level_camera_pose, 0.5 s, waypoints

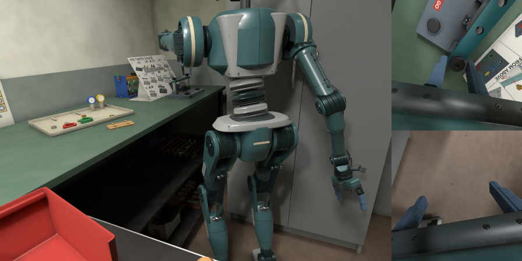R 662 687 856, 26 94 -23, 23 -29 -93, 110. L -65 150 1511, 0 100 0, -100 0 3, 34. Base. Camera 1181, -2 34 94, 100 5 0
R665672464526594477523471407110 L484537628500600500400500503034 B500500500

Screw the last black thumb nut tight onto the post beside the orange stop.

L484538628500600500422500438034
